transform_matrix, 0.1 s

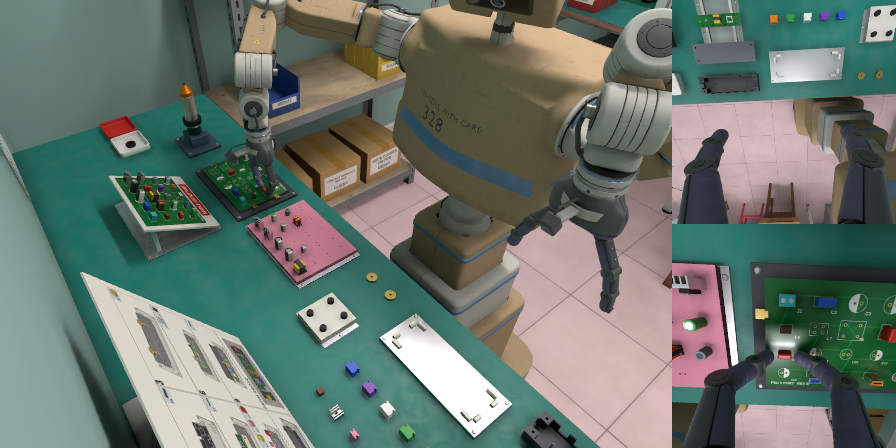R 374 -339 37, 0 0 -100, 1 -100 0, 22, tips 0 -20 146, 0 19 147. L 274 351 291, 0 0 -100, 0 -100 0, 126, tips 0 75 146, 0 -74 147. Base. Camera 785 528 787, -43 -59 -68, -81 59 0
right matrix: 1.000 0.011 0.001 0.374 0.011 -1.000 0.001 -0.339 0.001 -0.001 -1.000 0.037; gripper: 0.022; thumb: 0.000 -0.020 0.146; index: 0.000 0.019 0.147
left matrix: 1.000 0.001 -0.003 0.274 0.001 -1.000 0.000 0.351 -0.003 0.000 -1.000 0.291; gripper: 0.126; thumb: 0.000 0.075 0.146; index: 0.000 -0.074 0.147
base: 0.000 0.000 0.000

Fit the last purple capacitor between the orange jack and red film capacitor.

right matrix: 1.000 0.009 0.000 0.375 0.009 -1.000 0.002 -0.331 0.000 -0.002 -1.000 0.054; gripper: 0.021; thumb: 0.000 -0.019 0.146; index: 0.000 0.018 0.147
left matrix: 1.000 0.001 -0.002 0.274 0.001 -1.000 0.000 0.350 -0.002 0.000 -1.000 0.291
